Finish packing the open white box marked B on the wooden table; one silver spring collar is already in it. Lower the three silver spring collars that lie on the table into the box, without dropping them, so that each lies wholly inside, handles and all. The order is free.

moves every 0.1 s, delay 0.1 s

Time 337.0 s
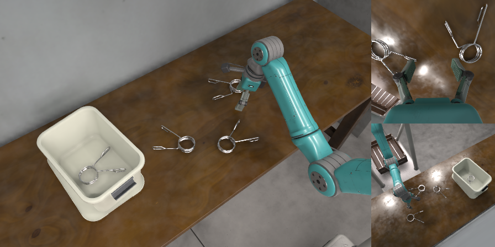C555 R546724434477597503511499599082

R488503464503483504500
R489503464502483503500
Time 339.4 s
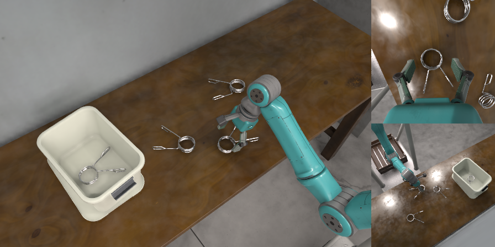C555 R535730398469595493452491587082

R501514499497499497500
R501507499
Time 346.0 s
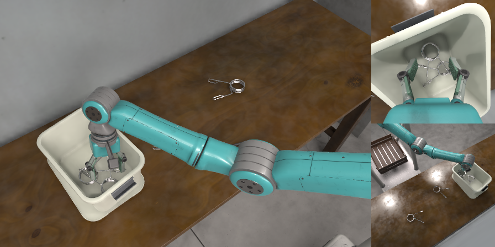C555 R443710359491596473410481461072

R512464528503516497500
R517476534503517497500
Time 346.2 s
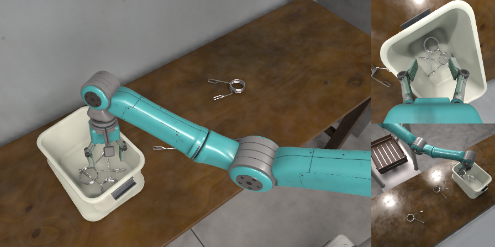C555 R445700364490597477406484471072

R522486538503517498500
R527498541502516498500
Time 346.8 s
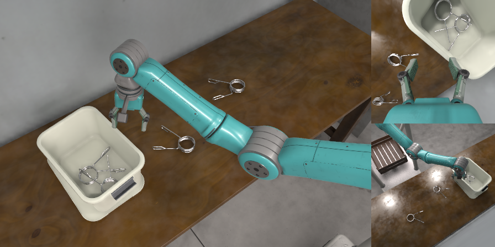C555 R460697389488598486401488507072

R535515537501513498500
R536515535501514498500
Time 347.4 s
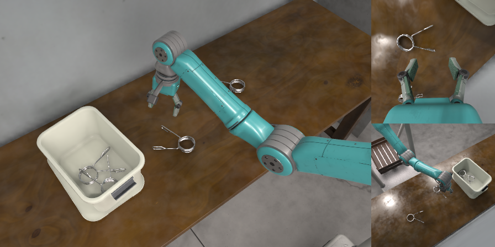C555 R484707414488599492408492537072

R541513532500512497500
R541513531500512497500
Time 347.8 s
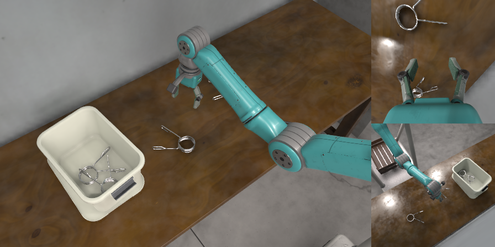C555 R501714428491599494416496554072

R542512531501513497500
R541512530501513497500
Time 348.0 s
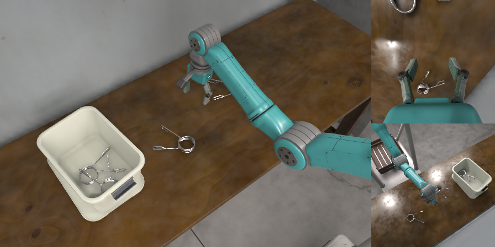C555 R513717437493600496424497564072

R541512530501513497500
R542512530501512497500
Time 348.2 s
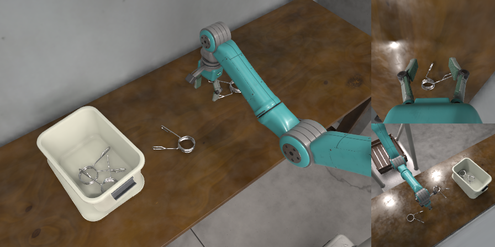C555 R519720442494600497429498570072

R542511530501512498500
R540510528502512498500
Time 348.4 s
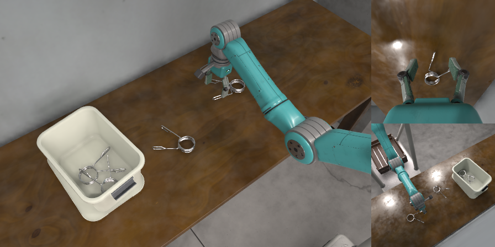C555 R529723449496600497436500577072

R537510526502511497500
R529508520501509498500
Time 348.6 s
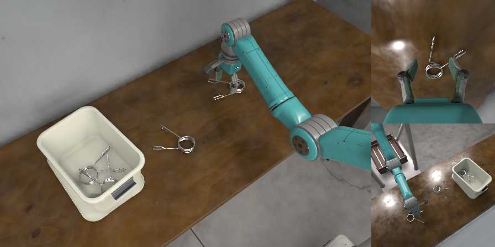C555 R537725456497600499443500582072

R522505515501507499500
R514503510501504499500
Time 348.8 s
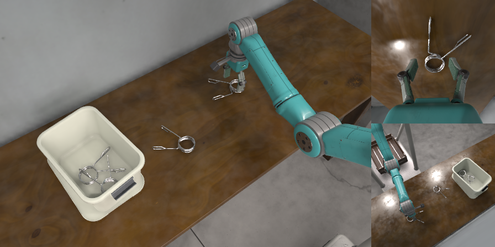C555 R544727460499600499449500586072

R509501506501502499500
R504500502
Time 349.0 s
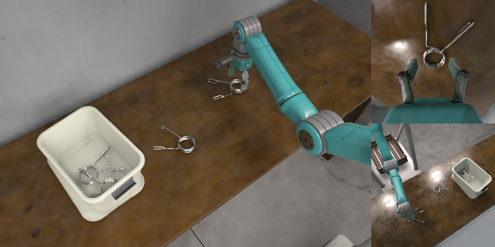C555 R548729463500600500453500588072

R501499500500501500500
hold
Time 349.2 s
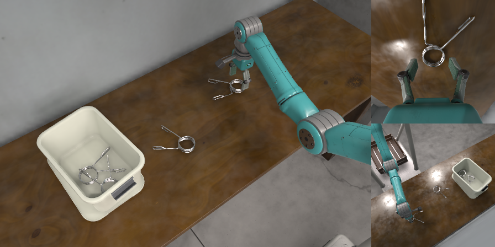C555 R549729464500600500453500588072

hold
hold
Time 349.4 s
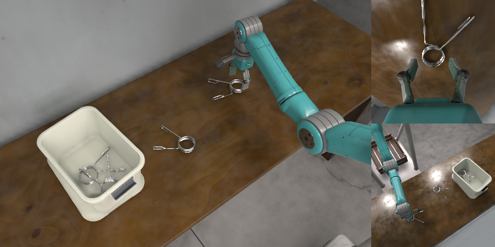C555 R549729464500600500454500589072

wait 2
R499498498
hold
R500499499
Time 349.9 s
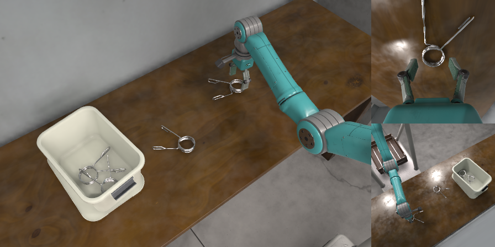C555 R548729464500600500454500589072

hold
hold
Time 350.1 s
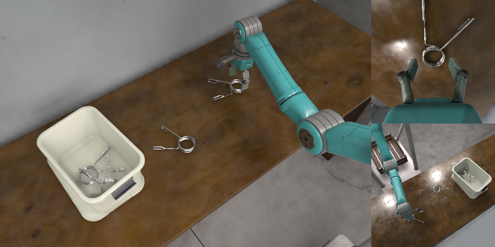C555 R548729464500600500454500589072

R501507500500500500510
R501516500
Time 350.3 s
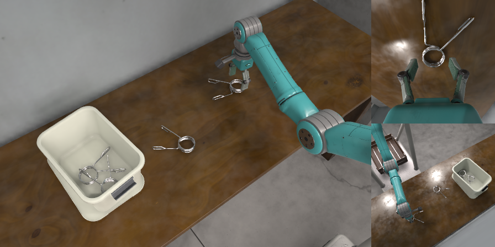C555 R548729464500600500454500589072

R501517500
R501512500
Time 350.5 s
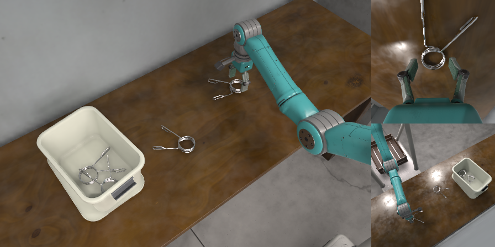C555 R548733464500600500454500589072

R501505499
hold
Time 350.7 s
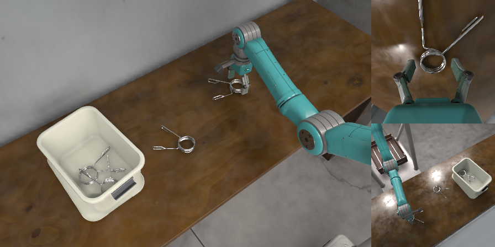C555 R548736464500600500454500589082

R500499499
hold
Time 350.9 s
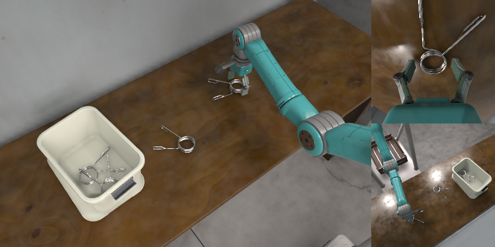C555 R548736464500600500454500589082

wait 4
R501498500
hold
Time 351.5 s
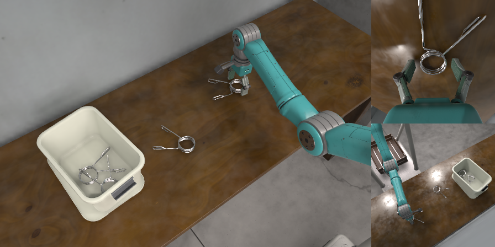C555 R548736464500600500454500589082

hold
hold
R501499499500500500462
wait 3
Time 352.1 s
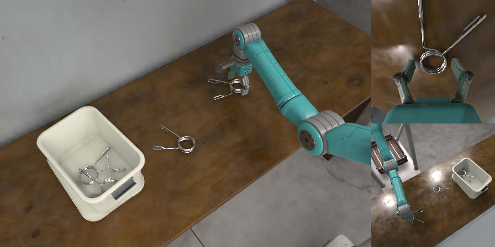C555 R549736464500600500454500589082

hold
hold
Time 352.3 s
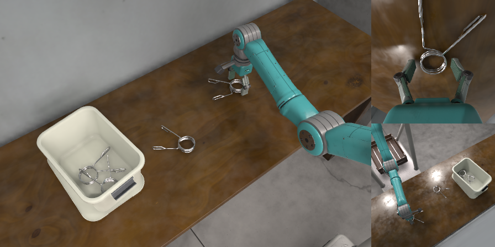C555 R549736464500600500454500589076

hold
hold
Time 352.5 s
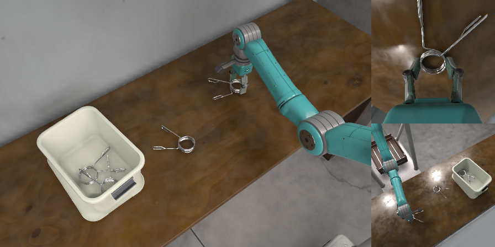C555 R549736464500600500454500589058

hold
hold
R499492498501501501500
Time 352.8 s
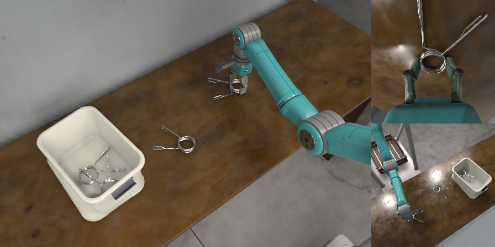C555 R549736464500600500454500589058

R497482497501504501500
R490469492501508502500
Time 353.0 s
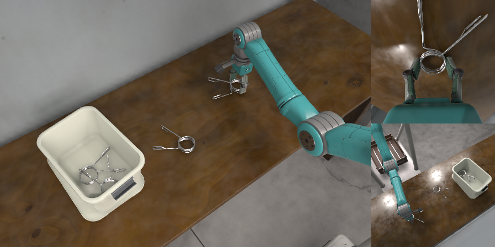C555 R548734464499600500455499589058

R482462485501510503500
R473463478501511504500
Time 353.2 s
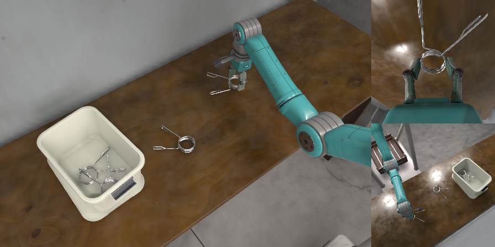C555 R545727461497600502461498592058

R466469474500512504500
R461476471499511504500
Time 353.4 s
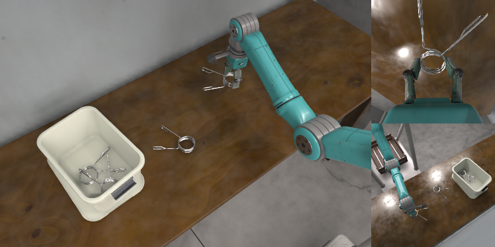C555 R539719456495600503470496595058

R460481470500510504500
R460485469500510503500
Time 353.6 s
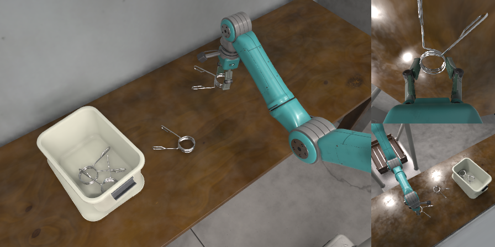C555 R528714448492600504480495598058

R459487468499509503500
R459487468499509503500
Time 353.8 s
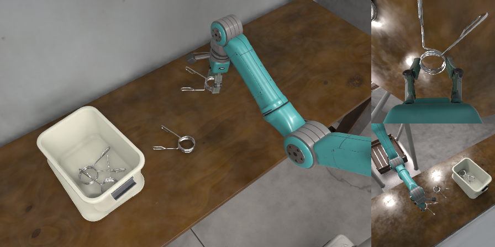C555 R521712443491599504486495599058

R459487467499509503500
R460487467499509503500
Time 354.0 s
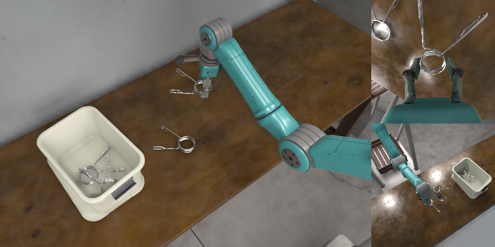C555 R512709436489599504493495600058

R460488466499509503500
R461488466499509503500
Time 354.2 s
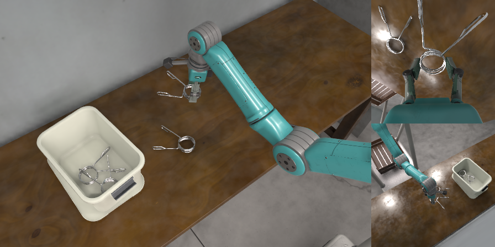C555 R502707429487599504500496600058

R462487465499509502500
R462486465498509502500
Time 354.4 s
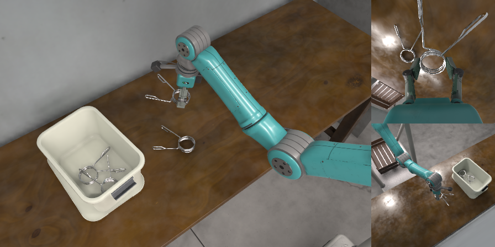C555 R494704421486599505507496600058

R463487464498509502500
R464487463498509502500
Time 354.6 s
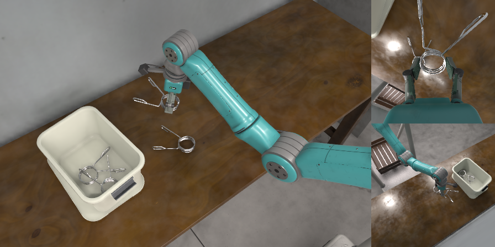C555 R485702414485599504514498599058

R464486462498509501500
R465486462497509501500
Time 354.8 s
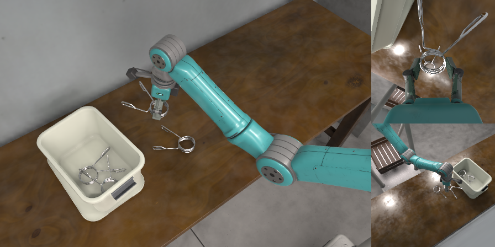C555 R477699405484599504521499598058

R466487461497509501500
R467488460497510500500
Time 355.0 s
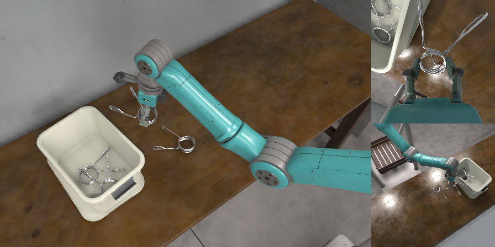C555 R469697397485599503528501596058

R467490459497510500500
R468492459497510500500
